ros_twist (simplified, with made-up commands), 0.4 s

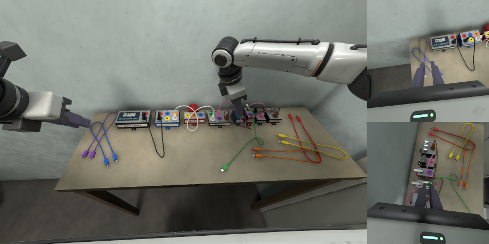R 527 -247 949, 1 -44 -90, -100 0 -1, 12. L 410 291 1036, 46 0 -89, 0 -100 0, 21. Base. Head -2 50. Camera 147 -3 1339, 65 -3 -76, -4 -100 0

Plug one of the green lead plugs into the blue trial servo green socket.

right_twist: {linear: {x: 0.000, y: 0.002, z: -0.020}, angular: {x: 0.00, y: 0.00, z: 0.00}}
right_gripper: {position: 0.000}
left_twist: {linear: {x: 0.000, y: 0.000, z: 0.000}, angular: {x: 0.00, y: 0.00, z: 0.00}}
left_gripper: {position: 0.021}
cmd_vel: {linear: {x: 0.000, y: 0.000}, angular: {z: 0.000}}
head: {pan: 0.00, tilt: 0.00}
